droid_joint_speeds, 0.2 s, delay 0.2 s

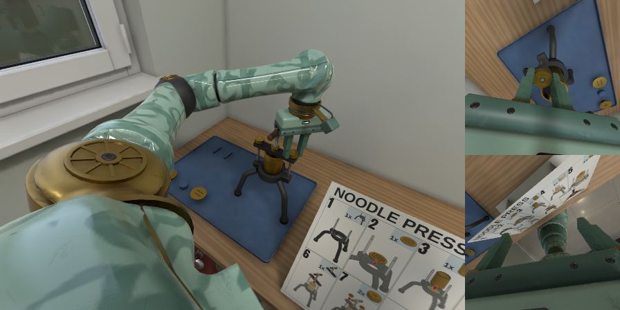R joints 121 8 -100 79 -98 108 -146, 457 2 1227, 0 0 -100, 0 -100 0, 110. L joints 74 65 -62 102 128 -125 -31, 447 380 1090, 0 0 -100, -94 33 0, 27. Torso joints 410. Base. Camera 86 74 1456, 38 66 -64, 87 -50 0

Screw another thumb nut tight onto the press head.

[0.00, 0.00, 0.00, 0.00, 0.00, 0.00, 0.00, 0.00, -0.23, -0.09, 0.32, 0.01, 0.04, -0.24, -1.94, 1.00, 0.000, 0.000, 0.000, 0.00]
